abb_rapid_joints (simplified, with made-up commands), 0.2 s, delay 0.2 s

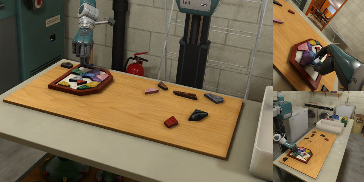R joints 70 91 -100 118 -136 17 -142, 464 -320 65, 22 7 -97, 92 32 23, 25, tips 15 27 124, 24 66 125, 6 67 125, -10 42 60, -21 40 55. Torso joints 745. Base. Camera 1771 382 656, -85 -31 -43, -37 93 7
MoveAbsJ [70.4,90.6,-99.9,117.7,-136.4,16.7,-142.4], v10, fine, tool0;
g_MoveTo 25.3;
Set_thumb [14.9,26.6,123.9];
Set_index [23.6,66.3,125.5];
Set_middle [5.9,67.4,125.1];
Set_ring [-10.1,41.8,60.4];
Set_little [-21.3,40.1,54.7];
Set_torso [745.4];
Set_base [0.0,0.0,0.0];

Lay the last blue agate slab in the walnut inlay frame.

MoveAbsJ [70.1,90.6,-100.1,117.7,-137.4,16.6,-141.5], v10, fine, tool0;
g_MoveTo 9.8;
Set_thumb [15.0,30.1,123.2];
Set_index [23.1,64.2,125.1];
Set_middle [6.1,65.6,124.0];
Set_ring [-10.2,41.8,60.3];
Set_little [-20.9,40.2,54.9];
Set_base [0.1,0.0,0.0];
